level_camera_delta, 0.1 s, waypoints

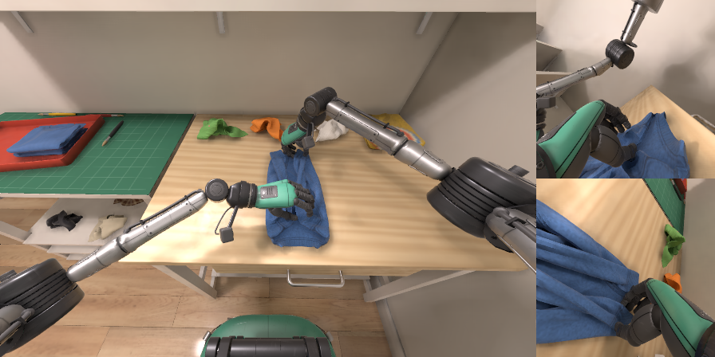R 107 417 477, 40 90 18, -88 32 34, 28, tips 15 26 124, 21 68 125, 4 68 125, -13 68 121, -28 71 109. L 86 418 238, 61 79 2, -79 61 -3, 27, tips 15 -26 124, 21 -67 125, 4 -68 125, -13 -69 122, -27 -71 109. Base. Head 0 38. Camera 453, 0 75 66, 100 0 0

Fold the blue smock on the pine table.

R500480495500500501501t500500500i500500500m500500500r500500500l500499500 L490480500500500500501t500501500i500500500m500499500r500501500l499500501 B500500500
